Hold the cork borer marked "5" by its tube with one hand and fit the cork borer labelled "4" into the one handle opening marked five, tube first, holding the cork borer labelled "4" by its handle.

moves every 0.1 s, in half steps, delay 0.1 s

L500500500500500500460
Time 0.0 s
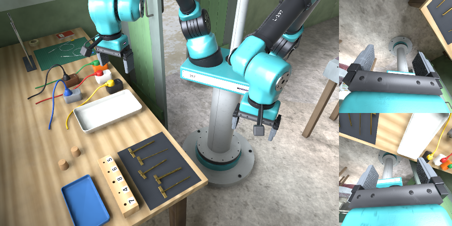C543 R451619430499600500411500545094 L559640371500600500411500546094

L496504499500502500460
L487512497499504502460
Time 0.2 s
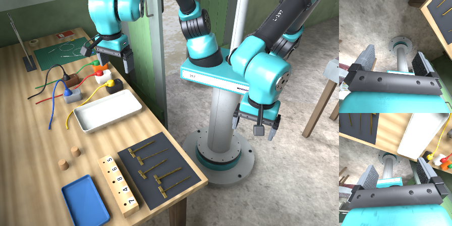C543 R451619430499600500411500545094 L559640371500600500411500546087

L472524497497508503467
L460534496495514503500
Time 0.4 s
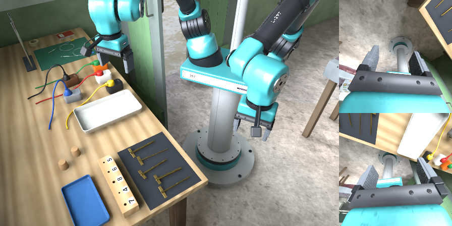C543 R451619430499600500411499545094 L557642371499600499412500548069

L449544493493518506500
L437554490492520508500
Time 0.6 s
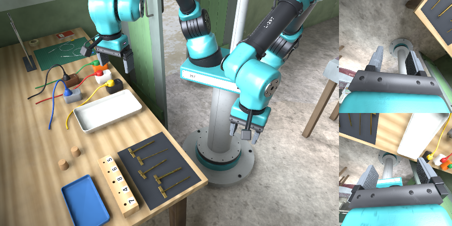C543 R451619430499600500411499545094 L552646370498600497415500553051

L432558491492522508500
L430558492492524508500
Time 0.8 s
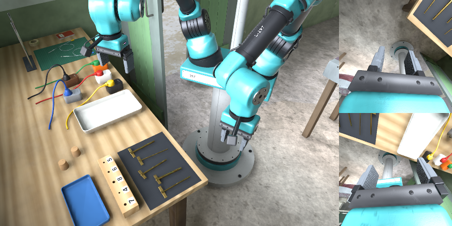C543 R451619430499600500411499545094 L545653369495600494420499560050

L430560492492524508500
L432560491490522509500
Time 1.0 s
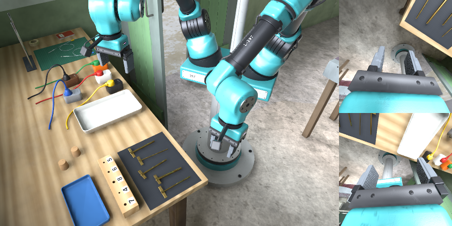C543 R451619430499600500411499545094 L537659368491599492426499567050

L432558491490522509500
L430560492492524510500
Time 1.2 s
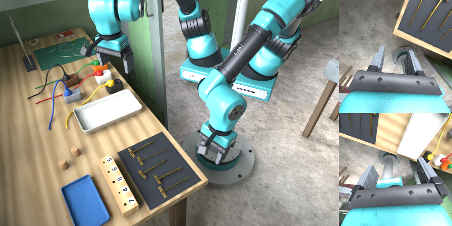C543 R451619430499600500411499545094 L530666367487599490432499573050

L434554492492522508500
L442546492491518506500
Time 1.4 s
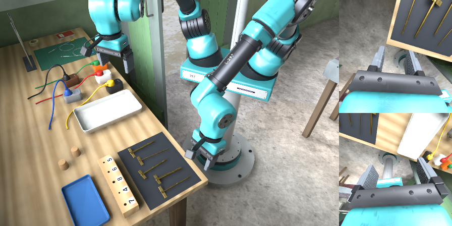C543 R451619430499600500411499545094 L522673366483598488439499579050

L457534495493514506500
L472526497497510505500
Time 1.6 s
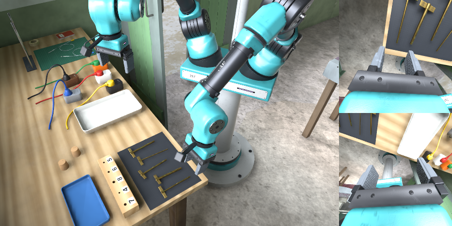C543 R451619430499600500411499545094 L516677365480597487444500583050

L485512498499506502500
hold
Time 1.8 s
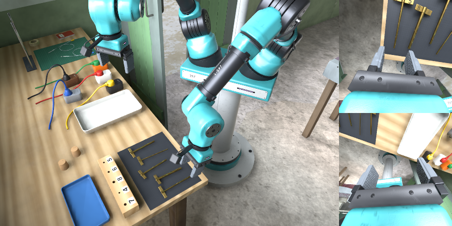C543 R451619430499600500411499545094 L513680365478597487447500585050

L500500500
hold
hold
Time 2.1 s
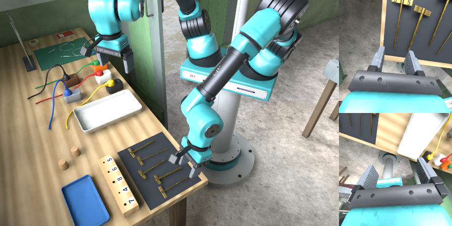C543 R451619430499600500411500545094 L513680365478597486447500585050

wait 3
L492506494500500500472
L482510488
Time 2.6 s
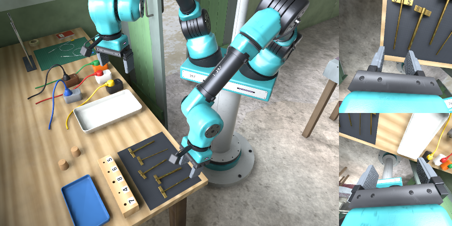C543 R451619430499600500411500545094 L513680365478597486447500585050

L468518481
L460522473
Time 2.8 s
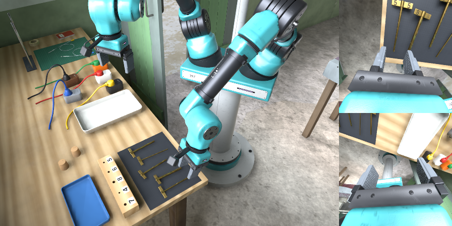C543 R451619430499600500411500545094 L511681364478597487447500585039

L457528472500502500500
L462528475
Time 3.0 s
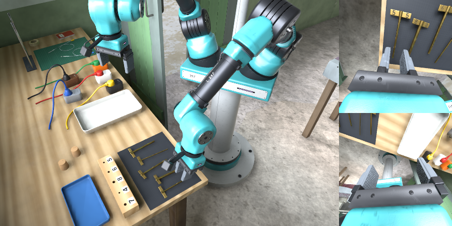C543 R451619430499600500411499545094 L507683361478597487447500585022

L475528484
L487524491
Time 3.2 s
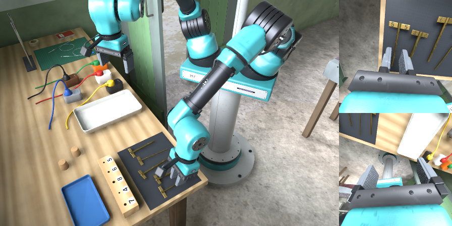C543 R451619430499600500411499545094 L502686358478597487448500585022

L495516497
L498512499
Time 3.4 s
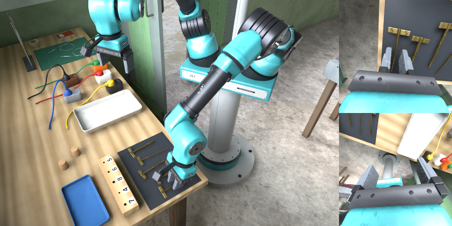C543 R451619430499600500411499545094 L501689357478597487448500585022

hold
L500504500
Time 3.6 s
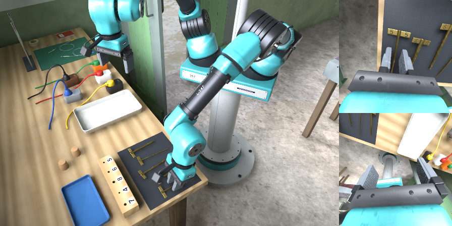C543 R451619430499600500411500545094 L501690357478597487448500585021

hold
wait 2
L500502500501500502478
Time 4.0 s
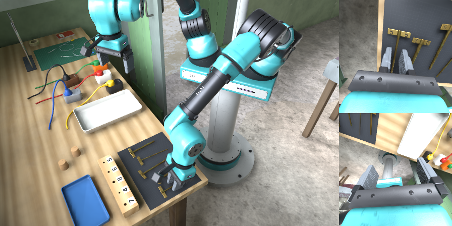C543 R451619430499600500411500545094 L501690357478597487448500585021

hold
hold
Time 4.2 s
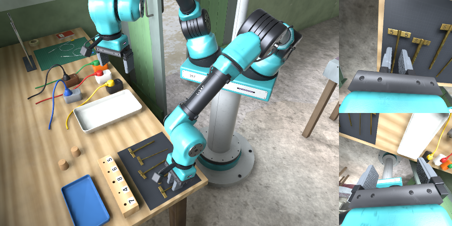C543 R451619430499600500411500545094 L501690357478597487448500585015

hold
hold
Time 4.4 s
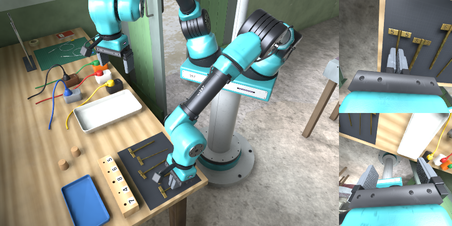C543 R451619430499600500411500545094 L501690357478597487448500585004

L500502500
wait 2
L500488500
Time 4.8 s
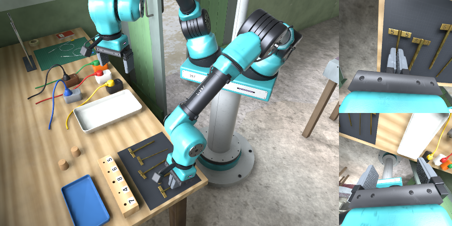C543 R451619430499600500411500545094 L501690357478597487448500585004

R500502500500500500460 L500474500
R503508495502496499460 L505458503502500501500
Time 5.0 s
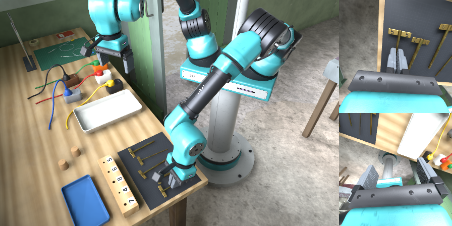C543 R451619430499600500411500545094 L501688357478597487448500585004

R505518486504492501460 L510448508508500506500
R510532477508486500460 L519448516513500511500
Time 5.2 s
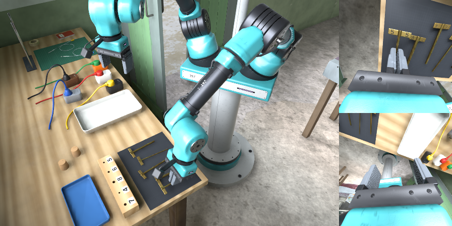C543 R452621429499600501410499543076 L501684357477596488448498585004

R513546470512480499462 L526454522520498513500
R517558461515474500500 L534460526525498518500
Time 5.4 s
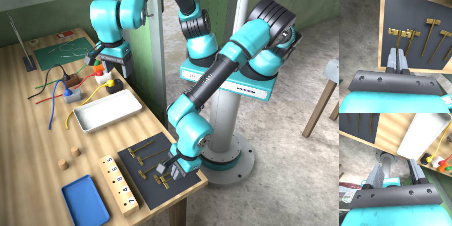C543 R453625426499600505407498538058 L504678359472596494448490585004

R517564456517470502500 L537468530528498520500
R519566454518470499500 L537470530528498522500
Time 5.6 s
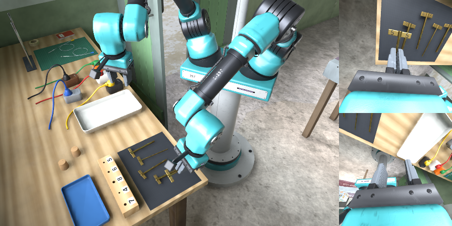C543 R455631421498599510404496527040 L508674362465594502448479583004

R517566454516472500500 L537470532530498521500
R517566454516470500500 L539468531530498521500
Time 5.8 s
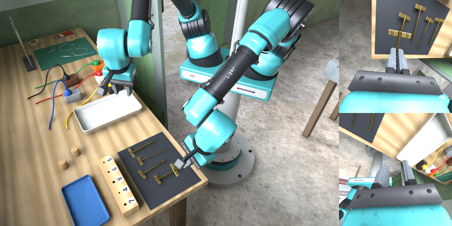C543 R457639416497598517401494516034 L512671366458590512450466579004

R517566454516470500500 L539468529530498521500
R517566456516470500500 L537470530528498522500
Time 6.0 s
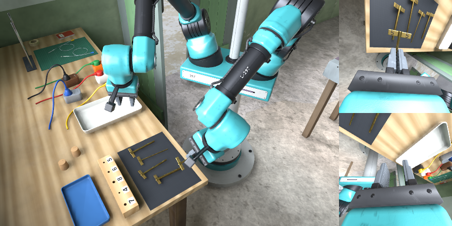C543 R459646411495597523400494504034 L516667369450584521452453574004

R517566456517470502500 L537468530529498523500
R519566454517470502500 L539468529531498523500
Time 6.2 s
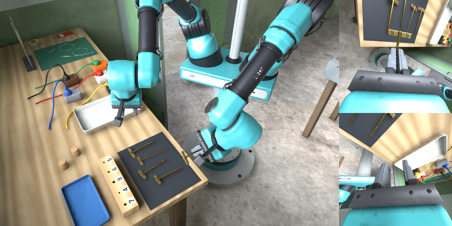C543 R460653406492595529400494492034 L520664373444577529456442569004

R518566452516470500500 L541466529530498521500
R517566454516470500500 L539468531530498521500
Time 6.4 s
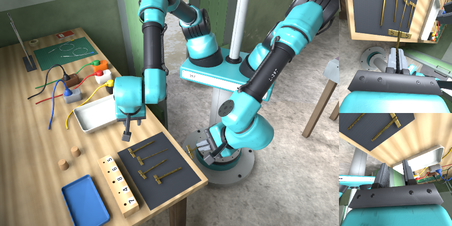C543 R462661401488593534402495480034 L524660376437569536460431561004

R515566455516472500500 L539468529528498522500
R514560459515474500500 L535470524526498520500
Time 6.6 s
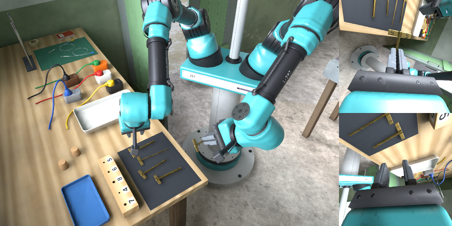C543 R464668396484591539405496469034 L528657379431559543466422553004

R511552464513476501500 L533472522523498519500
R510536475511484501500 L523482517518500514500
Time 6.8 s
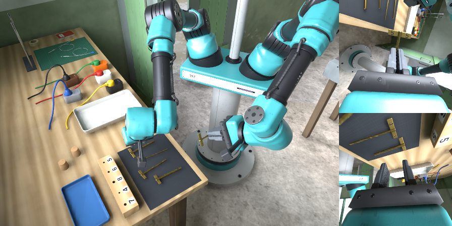C543 R466674391480589542408499460034 L532653382427550547471415545004

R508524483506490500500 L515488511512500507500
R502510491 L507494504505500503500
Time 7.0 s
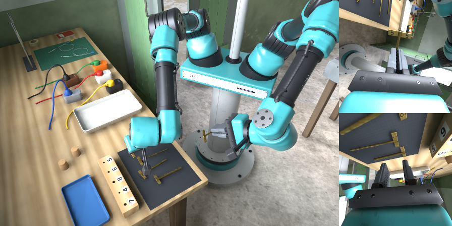C543 R467678389478587544411500455034 L534651384425544550475412540004

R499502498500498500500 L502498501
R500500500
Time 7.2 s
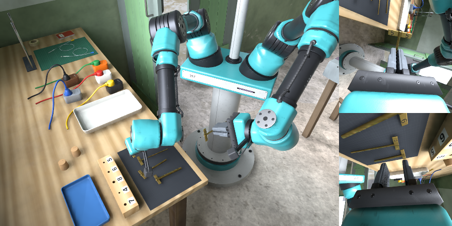C543 R467679388477587544411500454034 L535651384424542550476411539004

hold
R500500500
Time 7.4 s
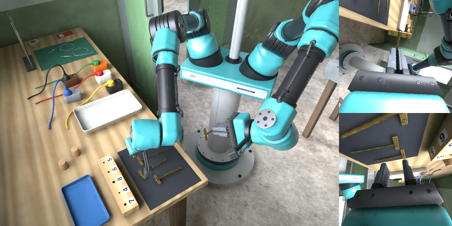C543 R467679388477587544411500454034 L535651384424542550476411539004

hold
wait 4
R498508501500500500486
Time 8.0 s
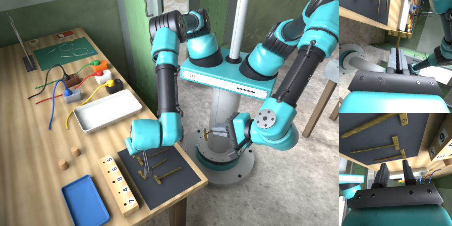C543 R467679388477587544411500454034 L535651384425542550476411539004

R494520500
R490532501
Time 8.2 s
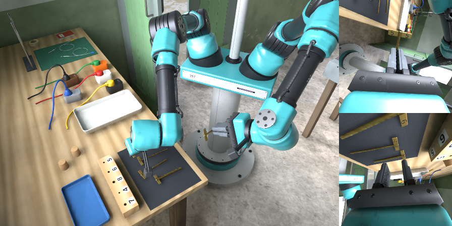C543 R467679388477587544411500454031 L535651384425542550476411539004

R490540501
R492536502
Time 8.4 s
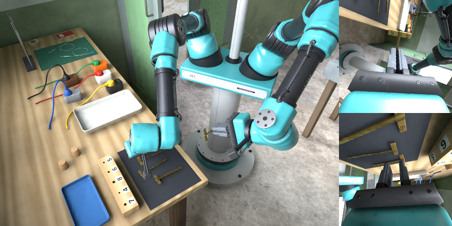C543 R465684388477587544411500454020 L535651384425542550476411539004

R496528501
R500520500
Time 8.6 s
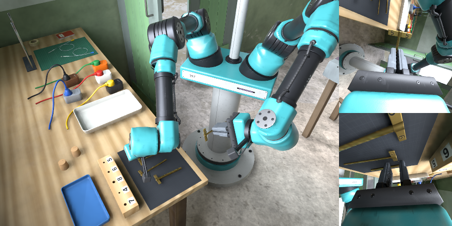C543 R465687389477587544411500454020 L535651384425542550476411539004

R500514500
hold
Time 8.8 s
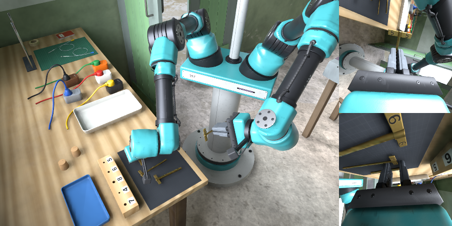C543 R465689388477587544411500454020 L535651384425542550476411539004

hold
R500504500
R500502500500500500481
hold
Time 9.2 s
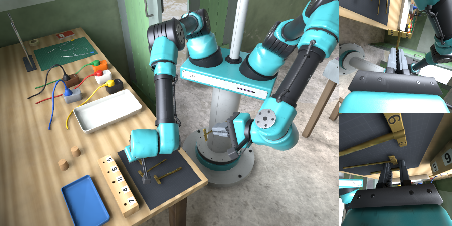C543 R465689388477587544411500454019 L535651384425542550476411539004

hold
hold
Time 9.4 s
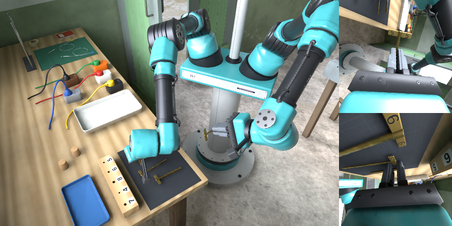C543 R464689388477587544411500454009 L535651384425542550476411539004

hold
hold
R500488500
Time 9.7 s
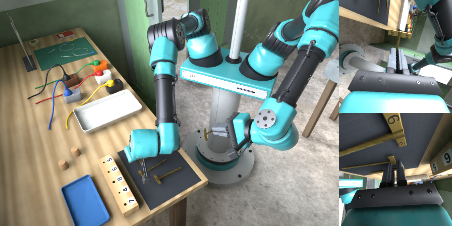C543 R464689388477587544411500454009 L535651384425542550476411539004

R500474500
R500460494495500497500
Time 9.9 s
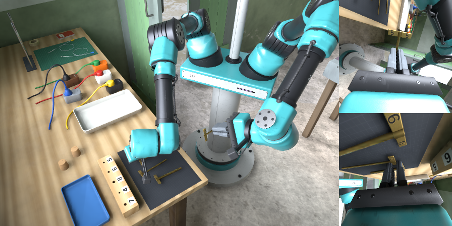C543 R464688388477587544411500454009 L535651384425542550476411539004

R501454489490498494500
R501454481483496490500
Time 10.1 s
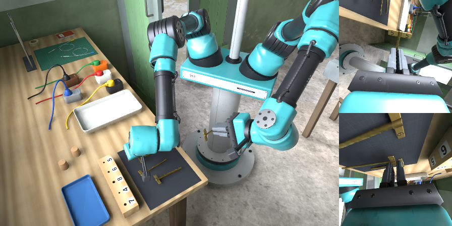C543 R465684388478588543411500454009 L535651384425542550476411539004

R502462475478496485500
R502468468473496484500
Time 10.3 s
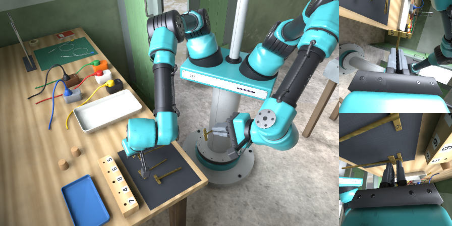C543 R465679386480591537412500452009 L535651384425542550476411539004

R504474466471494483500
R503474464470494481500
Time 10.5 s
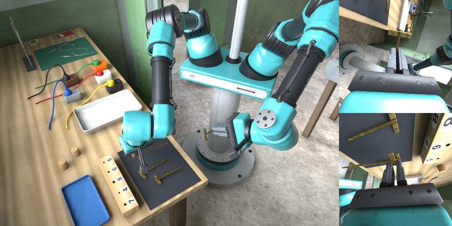C543 R465676383485595528413501451009 L535651384425542550476411539004

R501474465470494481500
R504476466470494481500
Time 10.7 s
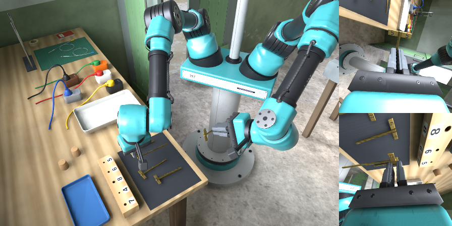C543 R465673379491598516414501448009 L535651384425542550476411539004

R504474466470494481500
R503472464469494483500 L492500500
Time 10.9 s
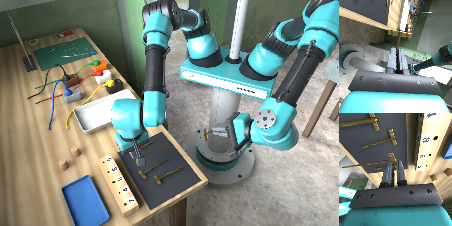C543 R466670375498600505416501446009 L535651384425542550476411539004

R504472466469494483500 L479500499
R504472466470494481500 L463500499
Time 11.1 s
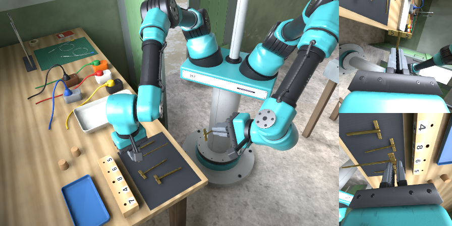C543 R466667371505600493417500444009 L534651384425542550476411539004

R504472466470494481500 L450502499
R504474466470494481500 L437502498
